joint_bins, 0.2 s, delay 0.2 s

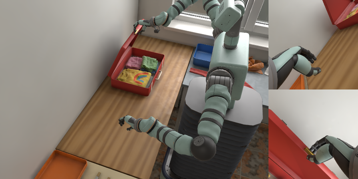R joints 118 77 -120 118 40 -54 119, 584 -253 341, 44 0 -90, 90 0 44, 12, tips 13 28 104, 17 52 105, 3 52 105. L joints -3 82 -23 121 10 -21 74, 431 348 142, 36 -11 -92, -88 28 -38, 25, tips 12 -20 104, 18 -59 105, 3 -58 105. Torso joints 250. Base. Camera 146 1166 1171, 22 -71 -67, -94 -33 4

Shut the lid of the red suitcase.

126 130 129 132 124 124 132 41 128 128 128 128 128 128 128 128 128 128 128 128 128 128 128 128 80 128 128 128 128 128 128 128 128 128 128 128 128 128
